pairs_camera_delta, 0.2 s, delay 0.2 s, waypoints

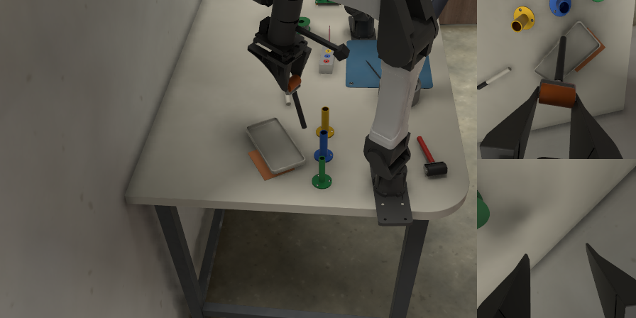R 118 -453 1508, -67 54 51, -46 23 -86, 75. L 113 -166 1146, -10 67 73, -63 53 -57, 44. Camera 884, -10 -70 -71

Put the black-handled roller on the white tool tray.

L: position x=-20 y=+19 z=+18 rotation rx=-2.1 ry=+11.6 rz=+4.0 grip=-1
